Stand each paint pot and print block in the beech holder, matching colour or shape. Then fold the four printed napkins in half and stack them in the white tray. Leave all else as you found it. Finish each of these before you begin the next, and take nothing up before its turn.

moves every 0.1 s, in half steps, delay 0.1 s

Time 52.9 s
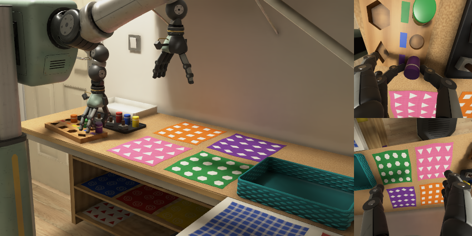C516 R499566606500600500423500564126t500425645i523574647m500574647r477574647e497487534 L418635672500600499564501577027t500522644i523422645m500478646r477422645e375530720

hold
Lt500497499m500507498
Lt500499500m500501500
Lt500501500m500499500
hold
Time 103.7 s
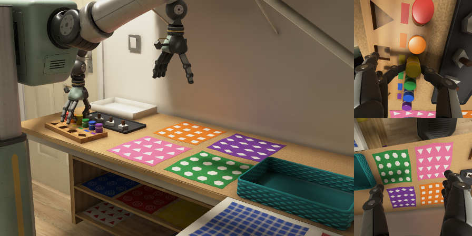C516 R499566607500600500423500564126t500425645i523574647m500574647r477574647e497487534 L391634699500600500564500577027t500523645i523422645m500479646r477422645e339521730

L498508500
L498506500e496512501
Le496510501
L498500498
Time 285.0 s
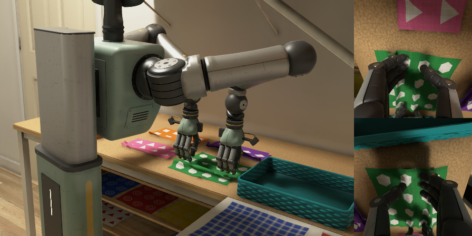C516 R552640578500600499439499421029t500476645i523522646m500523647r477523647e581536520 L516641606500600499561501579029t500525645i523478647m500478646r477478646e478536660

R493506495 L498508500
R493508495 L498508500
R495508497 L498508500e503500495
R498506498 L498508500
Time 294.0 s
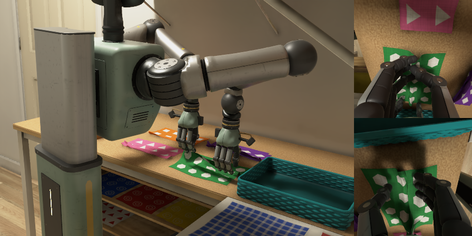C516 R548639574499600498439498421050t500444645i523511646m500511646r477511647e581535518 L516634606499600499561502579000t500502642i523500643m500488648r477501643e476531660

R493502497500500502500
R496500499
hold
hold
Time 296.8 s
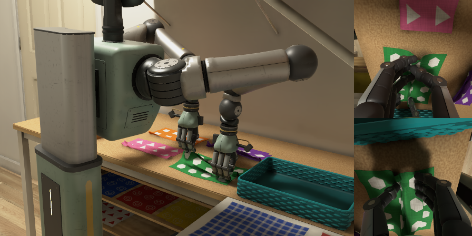C516 R546643572498600499439498421030t500464645i523512646m500511646r477511646e582539518 L516634606499600499561501579000t500502642i523500643m500488648r477501643e476531660

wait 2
Rt500505500
Rt500507501
Rt500507501
Rt500508501
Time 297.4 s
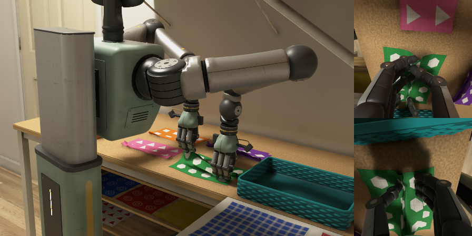C516 R546643572498600499439498421025t500468646i523512646m500511646r477511646e582539518 L516634606499600499561501579000t500502642i523500643m500488648r477501643e476531660

Rt500509500
Rt500510500
R495504497498500500500t500510499
Rt500510499
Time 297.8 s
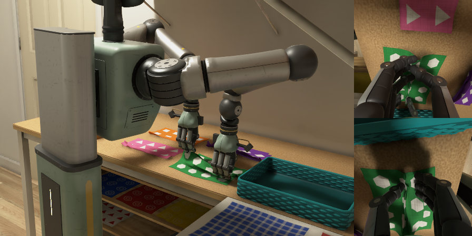C516 R546643572499600499439499421020t500473647i523512646m500511646r477511646e582539518 L516634606499600499561502579000t500502642i523500643m500488648r477501643e476531660

Rt500511498
Rt500510498
Rt500509498
Rt500507499
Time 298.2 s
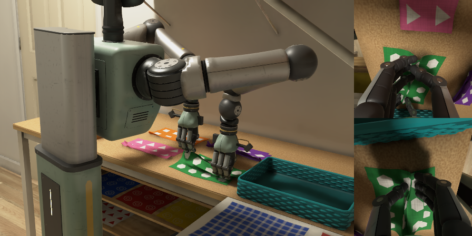C516 R546643572499600499439499421012t500481646i523512646m500511646r477511646e582539518 L516634606499600499561502579000t500502642i523500643m500488648r477501643e476531660

hold
hold
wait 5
Rt500503500i500499501m500498500r500498500
R498500498t500505500i500497501m500496500r500496500
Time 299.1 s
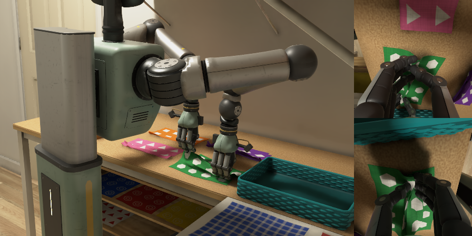C516 R546644572499600498439498421006t500487645i523511646m500511646r477511646e582539518 L516634606499600499561502579000t500502642i523500643m500488648r477501643e476531660

Ri500497501
Rt500505500i500496500m500496500r500496500
Rt500506500i500495500m500495500r500495500
R498502500t500507499i500495500
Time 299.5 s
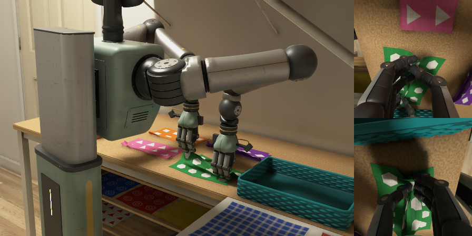C516 R546643572499600498439498421001t500489646i523508647m500508647r477507646e582538518 L516634606499600499561501579000t500502642i523500643m500488648r477501643e476531660

Rt500502499i500494500m500494500r500495500
Rt500504498i500498499m500497499r500499500
Rt500510496i500495498m500494498r500498499
Rt500516493i500493497m500492496r500495498
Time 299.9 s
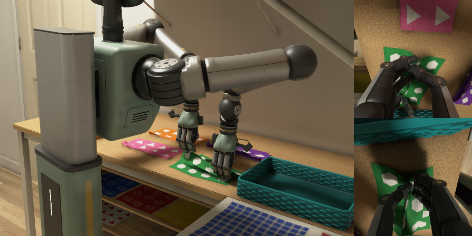C516 R545643571499600498439498421000t500490646i523507647m500507648r477503647e582538518 L516634606499600499561501579000t500502642i523500643m500488648r477501643e476531660

Rt500519491i500491496m500489495r500494497
Rm500489495
hold
hold
hold
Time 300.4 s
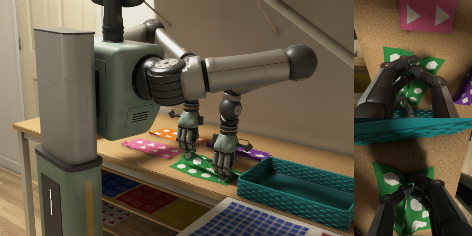C516 R546643572499600498439498421000t500493646i523500644m500509647r477500645e582538518 L516634606499600499561502579000t500502642i523500643m500488648r477501643e476531660

hold
R498496500
R500492502
R503484506
R505478507502500498500
R503478506
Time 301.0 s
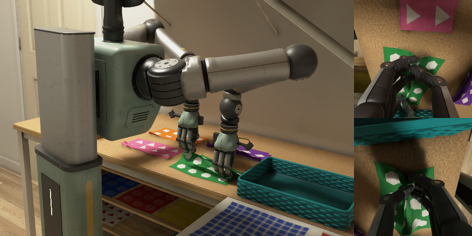C516 R546642572499600498439498421000t500493645i523499644m500510647r477500645e582538518 L516634606499600499561502579000t500502642i523500643m500488648r477501643e476531660

R503478506
R505478507
R505478507502500500500e495480497
R503480508e496484499
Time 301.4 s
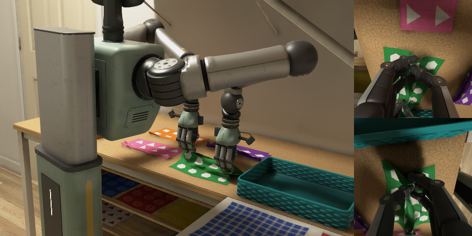C516 R548637574499600499439499421000t500493645i523499644m500510647r477499645e581535517 L516634606499600499561501579000t500502642i523500643m500488648r477501643e476531660

R501482506
R501486504
R502490502
R500494500
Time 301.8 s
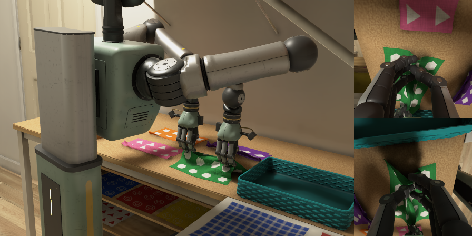C516 R549634575500600500439500421000t500493645i523499644m500510647r477499645e580532516 L516634606499600499561502579000t500502642i523500643m500488648r477501643e476531660

hold
hold
R499494504502500498500 L498494500502500498500
R503488506 L498488500
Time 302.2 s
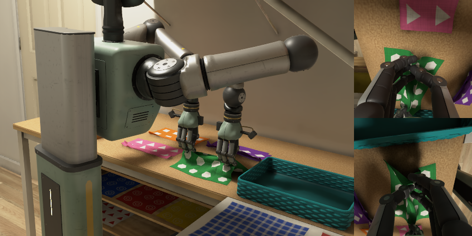C516 R549633575500600500439500421000t500493645i523499644m500510647r477499645e580532516 L516634606499600499561501579000t500502642i523500643m500488648r477501643e476531660

R505480507504500497500 L498482502504500497500
R508476511503500495500 L498478502505500495500
R508476511503500495500 L498476502505500495500
R508476511504500497500 L498476502505500495500
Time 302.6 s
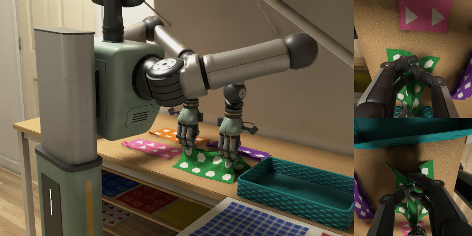C516 R551629577502600502439503421000t500493645i523499644m500510647r477499645e580530515 L517630607502600502561497579000t500502642i523500643m500488648r477501643e476528659

R508476511506500497500 L501476504506500497500
R510476511505500495500 L501476506506500497500
R508478511503500495500 L503478508503500495500e493476495
R508476513504500497500 L504478512503500495500e491468491
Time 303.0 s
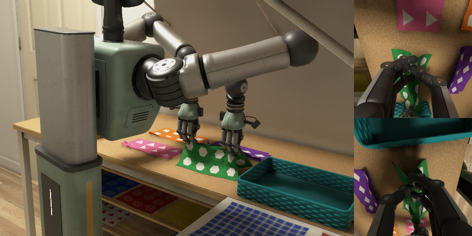C516 R553624580505600506439508421000t500493645i523499644m500510647r477499645e579528513 L517625608504600506561493579000t500502642i523500643m500488648r477501643e475524658

R508476515504500497500 L504478514504500497500e491468491
R508478513503500495500 L506478511504500497500e491472491
R508478513503500495500 L508476513504500497500e491476493
R508478513506500497500 L506478513504500497500
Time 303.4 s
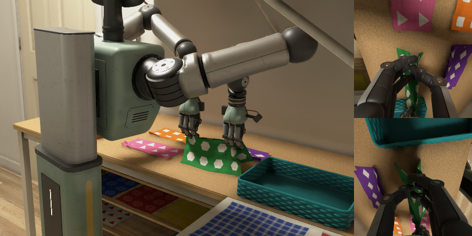C516 R556619583507599509440511421000t500493645i523499644m500510647r477499645e579526513 L519620611507599509561489579000t500502642i523500643m500488648r477501643e473517656

R508476513506500497500 L508478513505500495500
R508478511503500495500 L508478513
R506478511503500495500 L506478511504500497500
R506480511 L504482512504500497500
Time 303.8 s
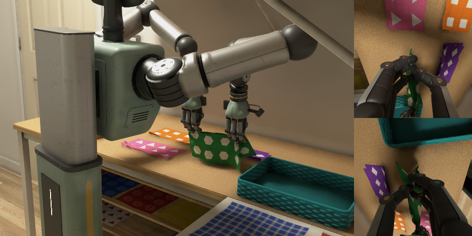C516 R558615585509599512440515421000t500493645i523499644m500510648r477499645e578524512 L521616614509599512560485578000t500502642i523500643m500488648r477501643e471514655

R505486507502502498500 L503486510504500497500
R503492506502500498500 L503490506
R498494502
hold
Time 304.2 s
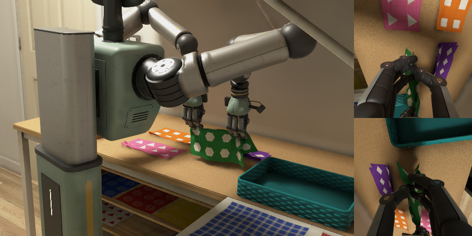C516 R559612587511598514440517422000t500493645i523498644m500510648r477499645e577523512 L523613615510599514560483578000t500502642i523500643m500488648r477501643e470512655

L496498501
hold
hold
hold
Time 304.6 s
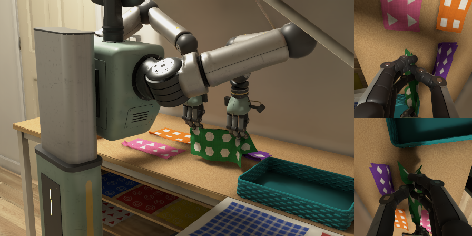C516 R559612587511598514440517422000t500493645i523498644m500510648r477499645e577522512 L523613615510599514560483578000t500502642i523500643m500488648r477501643e470512655

hold
hold
hold
hold
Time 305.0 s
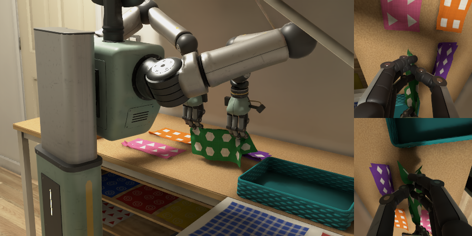C516 R559612587511598514440517422000t500493645i523498644m500510648r477499645e577522512 L523613615510599514560483578000t500502642i523500643m500488648r477501643e470512655

hold
R498498500
hold
hold
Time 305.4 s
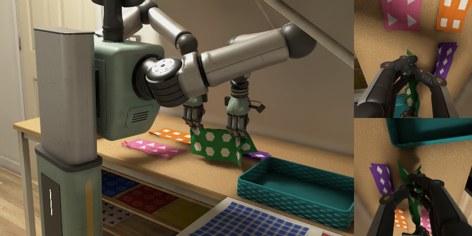C516 R559612587511598514440517422000t500493645i523498644m500510648r477499645e577522512 L523613615510599514560483578000t500502642i523500643m500488648r477501643e470512655

hold
hold
hold
hold
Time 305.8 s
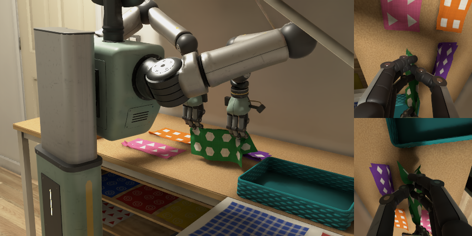C516 R559612587511598514440517422000t500493645i523498644m500510648r477499645e577522512 L523613615510599514560483578000t500502642i523500643m500488648r477501643e470512655

hold
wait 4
R501498506 L501498506
R506498511 L506498511502500498500
R510496517502500500500 L510498517
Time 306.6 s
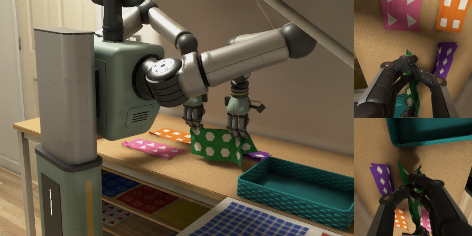C516 R559612588511598514440517422000t500493645i523498644m500510648r477499645e577522512 L523613616510599514560483578000t500502642i523500643m500488648r477501643e470512655

R513496520504500497500e497494510 L513496520
R515496520 L513496522502500498500
R515494520 L513496522
R513494522502500498500 L513496520502500498500
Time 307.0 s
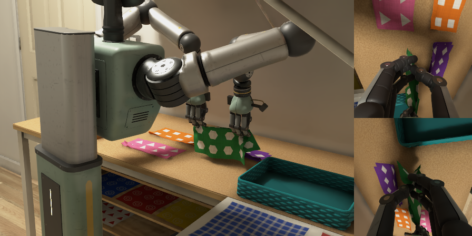C516 R563612592512598515440519422000t500493645i523498644m500510648r477499645e577522514 L526613620512598515560481578000t500502642i523500643m500488648r477501643e469512656

R515496522 L515496520
R515500522502502498500 L515498522502500500500
R515502520 L515502522502500500500
R515504520502500500500 L513506520
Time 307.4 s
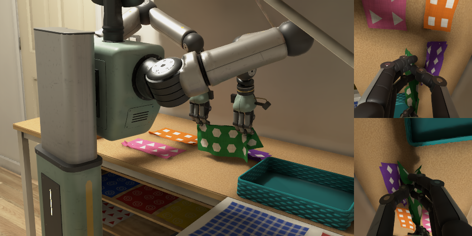C516 R566611597513598516440520422000t500493645i523498644m500510648r477499645e577522518 L530612625512598516560480578000t500502642i523500643m500488648r477501643e469512656

R513508518 L513508518
R508516511 L508516511502500498500
R503522504502500498500 L501522504
R495524497 L495524497502500498500
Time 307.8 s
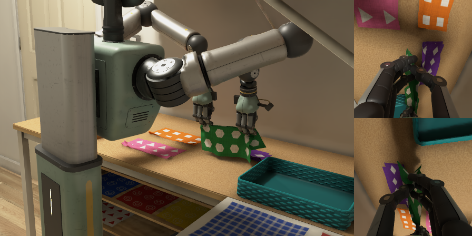C516 R570614601512598517440521423000t500493645i523498644m500510648r477499645e578524520 L533615629513598517560479578000t500502642i523500643m500488648r477501643e470514657

R491524491502500498500 L491524491502500498500e510508497
R488520488504500497500 L486522488504500497500
R486516484504500497500 L484516484504500497500
R483516480504500497500 L483514482504500497500
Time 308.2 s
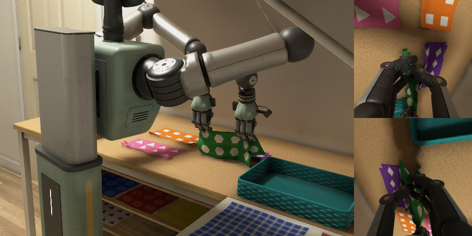C516 R568619599514597518441523423000t500493645i523498644m500510648r477499645e579526519 L532620627514597518559477577000t500502641i523500643m500488648r477501643e472516656

R481514481504500497500 L483514482
R483514482503500495500 L483514480502500498500
R483514482 L483514480503500495500
R483514482502500498500e501504494 L483514482
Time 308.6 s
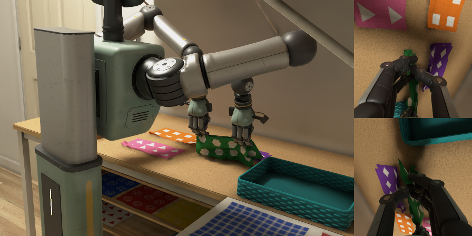C516 R565623595516596521441527423000t500493645i523498644m500510648r477499645e580529516 L529624623516597520559474577000t500502641i523500643m500488648r477501643e474518655

R483514482 L481516482502500498500
R483514482502500498500 L483516482
R483516482 L484518484502500500500
R483516482502500500500 L484518484502500500500
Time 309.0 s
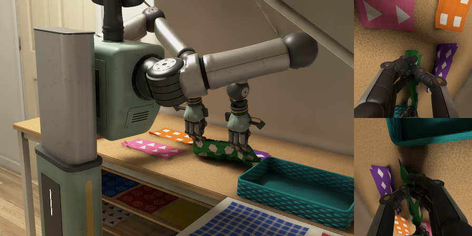C516 R562627591518596522442528424000t500493645i523498644m500510648r477499645e580530515 L526628619518596522558472576000t500502641i523500643m500488648r477501643e477519653

R485516482502500500500 L483516482502500498500
R485516482502500498500 L483516482502500498500
R483516482 L484518484
R484518484 L484516484502500500500
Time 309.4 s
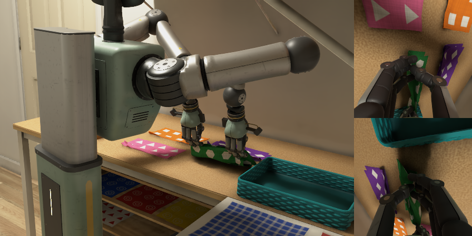C516 R559631587518595524442530424000t500493645i523498644m500510648r477499645e581533513 L523632615518595523558470576000t500502641i523500643m500488648r477501643e480522651

R486518484502500500500 L484516484t500493497
R485516482 L486516484
R485516482 L485518482
R483516482 L483518482500500498500i500501500r500501500
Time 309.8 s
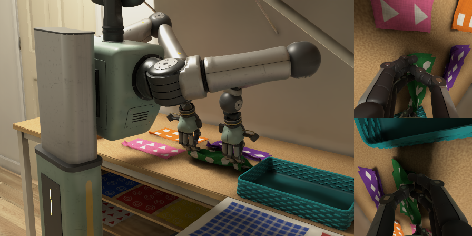C516 R557635584518595525442531425000t500493645i523498644m500510648r477499645e581536511 L520636612518595524558469575000t500500641i523500643m500490647r477501643e483524648

R483516482 L483516482
R484514484e500504502 L483514482m500512495
R481514482 L483514482t500494497
R483512482 L483512482e512506484
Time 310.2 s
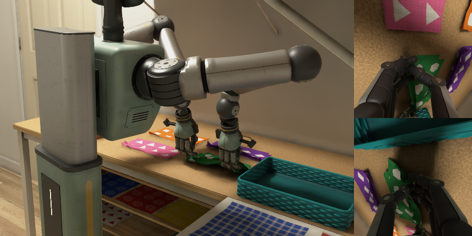C516 R554639580518595525442531425000t500494645i523498644m500510648r477499644e582538511 L517640608519595524558469575000t500500641i523501643m500489648r477502643e486527646

R486508484 L486508484
R488504488 L490506487t500496499i500499501m500511496r500499501
R491504491 L491504493t500503501i500496502m500507497r500496502
Lt500506502i500495502m500506498r500495502
